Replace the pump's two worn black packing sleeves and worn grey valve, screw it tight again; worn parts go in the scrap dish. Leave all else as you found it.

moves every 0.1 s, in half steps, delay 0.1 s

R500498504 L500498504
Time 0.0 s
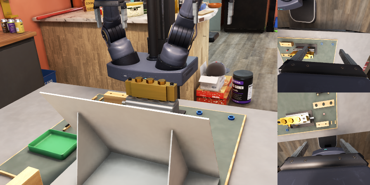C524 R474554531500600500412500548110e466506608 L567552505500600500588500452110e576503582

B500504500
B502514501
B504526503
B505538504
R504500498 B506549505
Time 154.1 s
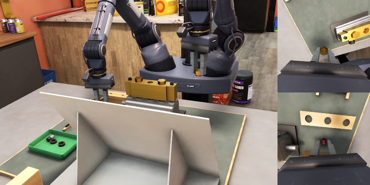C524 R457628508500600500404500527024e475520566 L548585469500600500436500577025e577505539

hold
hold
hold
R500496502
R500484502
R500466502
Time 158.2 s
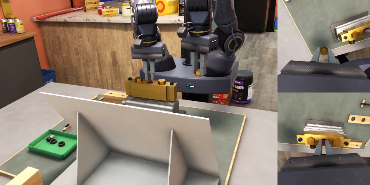C524 R507595488500600500404500527010e498513563 L548585469500600500436500577025e577505539

hold
R502504502
R502510502
R500510502
R500506502
hold
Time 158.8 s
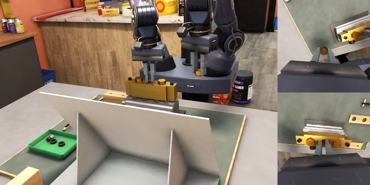C524 R507597488500600500404500527010e498514562 L548585469500600500436500577025e577505539

hold
R500500502500500500514
hold
hold
hold
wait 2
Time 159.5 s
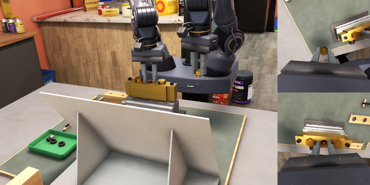C524 R507598488500600500404500527024e498514562 L548585469500600500436500577025e577505539

R502490504
R502476504
R484466498498490500500 L487500507
R455464492498474500500 L466500519
R419474486500454500500 L441500530
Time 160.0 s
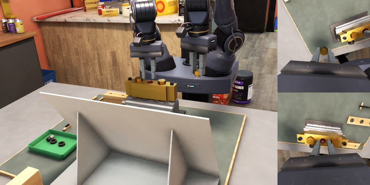C524 R505593488500600500402500522024e497513563 L546586469500600500436500577025e577505539

R393490482500438502500 L422502541
R381504481500430502500 L413504544
R376508478500426500500 L413502544
R380508478500428500500 L424502539
R380506478500428500500 L432502536
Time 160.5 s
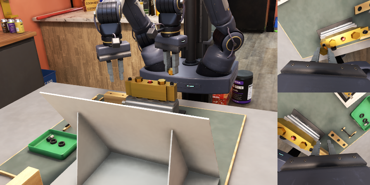C524 R474592482501600500408501462024e483520560 L525587480501600500436501577025e567507543

R378506478500426502500 L441502532
R380508478498428502500 L447502527
R395526482498436502500 L456504522e467516511
R421558486500452502500 L466510519e462518514
R457580492500470500500 L481514512e471516513
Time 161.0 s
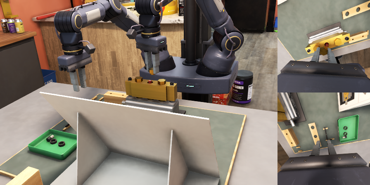C524 R442599476500600500451500413024e468541550 L509588487500600500436500577025e556512548

R484584496 L493516505
R500576500 L500512502
R504564500 L502504502
R502548502
R502536502
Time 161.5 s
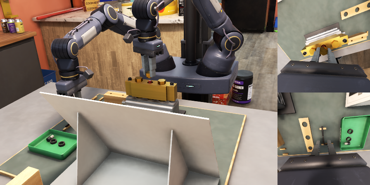C524 R439619475501600500456500410024e465547548 L507591488500600500436500577025e554513549

R504520502
hold
hold
hold
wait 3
R504498500
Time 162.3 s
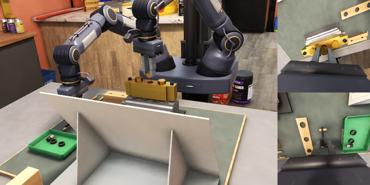C524 R439622475500600500456500410024e465547548 L507591488500600500436500577025e554513549

hold
hold
hold
R504514502 L502510502500498500500
R506530503 L502520502500496500500
R506534503 L502522500500494500500
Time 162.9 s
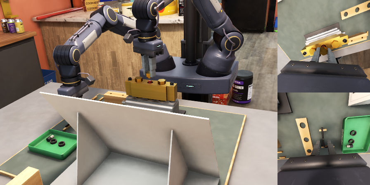C524 R440623475500600500456500410024e465548548 L507592488500600500436500577025e554513549

R504530502 L504518500e483510504
R502524502 L504514502500498502500e481510508
R502522504 L502510502500498502500e485508507
R502518502
R502512500
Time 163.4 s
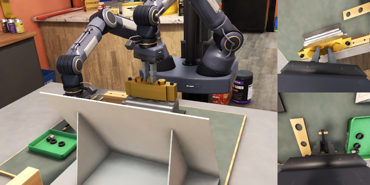C524 R440631476500600500456500410024e464550547 L507597488500600500433500575025e551515550

R502504500
hold
R502498502
hold
R502498500500500502476
hold
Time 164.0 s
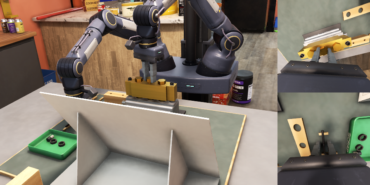C524 R440633476500600500456500410024e464551547 L507597488500600500433500574025e550515550

hold
hold
hold
hold
R502496502 L502504502500508500500
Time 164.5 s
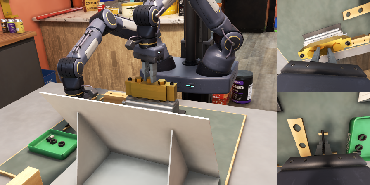C524 R440633476500600500456500410006e464551547 L507597488500600500433500574025e550515550

R502484502 L502504502500546500500
R502466502 L502504502500590500500
R502446500 L502504502500610500500
R502434500 L502504502500614500500
R502434502 L502504502500616500500
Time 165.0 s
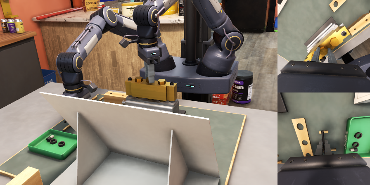C524 R440627476500600500456500410006e464548548 L507597488500600500481500598025e555513546

R504446502 L502504502500616500500
R502458502 L502504502500616500500
R502472502 L502504502500614500500
R502484502 L502504502500614500500
L502504502500614500500
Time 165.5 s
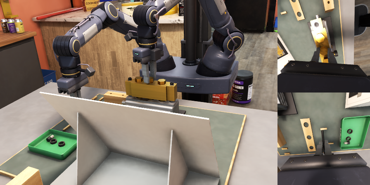C524 R440613476500600500456500410006e466544549 L507597488500600500584500554025e563511537

L502504502500614500500
L502504502500612500500
L502504502500614500500
L502504502500616500500
L502504502500614500500
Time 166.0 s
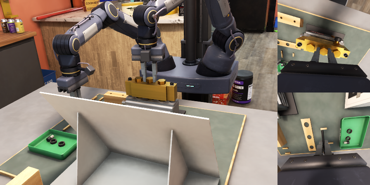C524 R440613476500600500456500410006e466543549 L507597488500600500588500453025e569512530

L502504502500616500500
L502504502500614500500
L502504502500612500500
L502504502500614500500
L502504502500614500500
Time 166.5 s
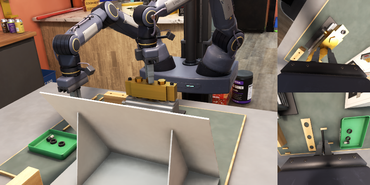C524 R440613476500600500456500410006e466543549 L507597488500600500510500401025e573514524

L502504502500614500500e510510479
L502504502500614500500
L502504502500612500500
L502504502500612500500
L502504502500616500500
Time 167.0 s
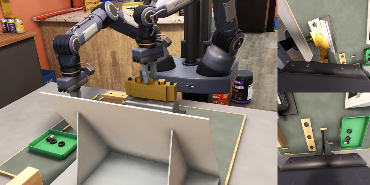C524 R440613476500600500456500410006e466543549 L507597488500600500419500442025e576516518

L502504502500614500500
L502504502500612500500
L502504502500614500500
L502504502500616500500
L502504502500608500500
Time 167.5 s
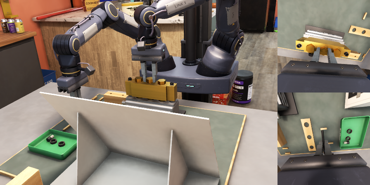C524 R440613476500600500456500410006e466543549 L507597488500600500415500553025e581520511

L502504502500568500500
L502504502500522500500
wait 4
R500498502
hold
hold
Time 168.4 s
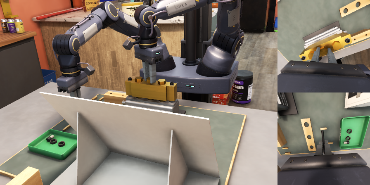C524 R440613476500600500456500410006e466543549 L507597488500600500443500582025e581522509

hold
L502504502500502500510
hold
hold
hold
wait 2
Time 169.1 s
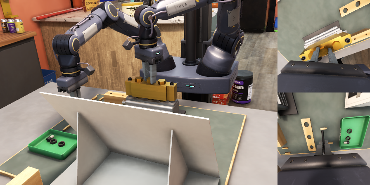C524 R440613476500600500456500410006e466544549 L507598488500600500444500583035e581522509

R502482502496506496500 L502496500500472500500
R504456500489520487500 L502496500500424500500
R509432507482540474500 L500496502500392500500
R518416520476560459500 L502498502500386500500
R525410531473572447500 L502498502500384500500
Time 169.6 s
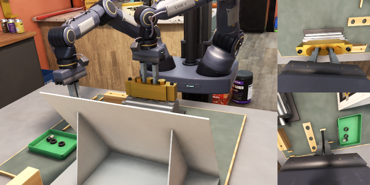C524 R441605476509599492442499419006e464539554 L507598488500600500412500547035e580520512

R529414537476576439500 L502498502500380500500
R530430539480572434500 L502498502498382500500
R528442541483570428500 L502498500498382500500
R526454543485566422500 L502498502500382500500
R526466541488560416500 L502498500500382500500
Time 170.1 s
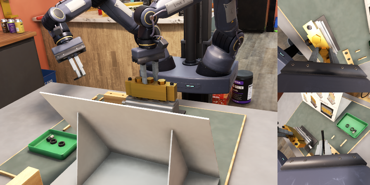C524 R448585485542578454410532471006e455524582 L508597488500600500419500441035e577516518

R524480539490552413500 L502498500500382500500
R519494536492544415500 L502498500500382500500
R517500536494536419500 L502498500500380500500
R515502532495526429500 L502500502500382500500
R512502525494516439500e474526518 L502500502500384500500e477492530
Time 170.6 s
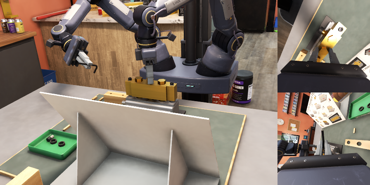C524 R453580495557532424453588501006e449524602 L507597488500600500518500402035e572513524

R510502521495512447500 L504498500500382500500
R508502519496508459500 L502496500500380500500
R507500515497504472500 L504498500498382500500
R507498509498502482500 L504498502498382500500
R506498505 L502498502500382502500
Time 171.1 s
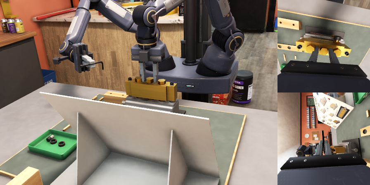C524 R455581501556502417496600501006e444530606 L507597488501600500596499473035e567512532

L502498500500384502500
L504500500500384500500
L504498502500384500500
L502498502500382500500
L502498500500384500500
